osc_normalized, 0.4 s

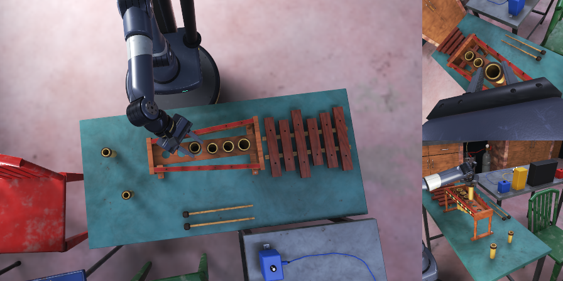R 496 120 324, 46 56 -69, 77 -64 -1, 42. Base. Camera 587 160 1306, -11 2 -99, 13 99 0

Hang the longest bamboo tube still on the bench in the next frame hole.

[-0.003, 0.017, -0.094, 0.002, 0.001, 0.006, 0.42, 0.000, 0.000, 0.000]
